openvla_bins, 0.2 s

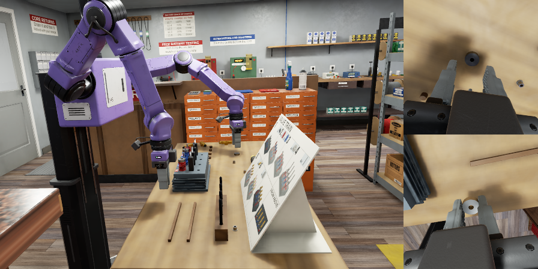R -123 162 971, 6 97 25, -7 25 -97, 24. L 171 46 1440, 5 97 25, 11 24 -96, 43. Base. Camera 474, -5 -97 -25

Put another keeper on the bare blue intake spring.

127 101 154 128 128 128 38 128 128 128 128 128 128 117 128 128 128
